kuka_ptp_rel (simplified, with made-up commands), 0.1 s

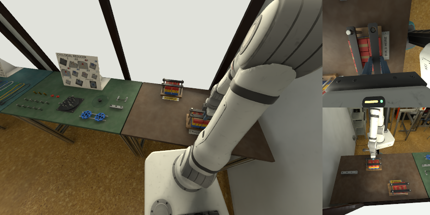R joints 31 12 138 0 30 -106, 351 -177 146, 0 0 -100, -96 27 0, 21. Torso joints 568. Base. Camera -2 143 741, 61 -5 -79, -9 -100 0

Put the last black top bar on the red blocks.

PTP_REL {A1 0.01, A2 0.83, A3 0.19, A4 0.01, A5 -1.02, A6 -0.03}
GRIP(13.5)
